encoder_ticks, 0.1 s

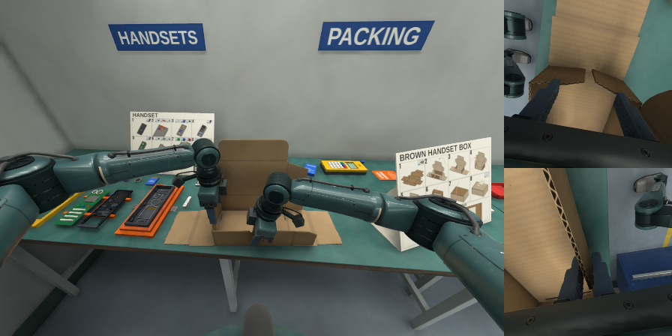R joints 71 24 -84 101 77 -77 -16, 415 3 41, -1 26 -97, -100 -3 0, 14. L joints 88 33 -94 94 87 -85 -27, 483 130 88, 1 0 -100, 100 2 1, 74. Torso joints 319. Base. Camera 117 2 504, 82 2 -57, 3 -100 0
2854,2320,1092,3199,2918,1170,1867,14,3044,2426,984,3122,3038,1081,1735,74,319,0,0,2048

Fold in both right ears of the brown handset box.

2868,2325,1108,3210,2935,1157,1870,44,3033,2426,976,3121,3031,1090,1735,75,318,0,0,2048
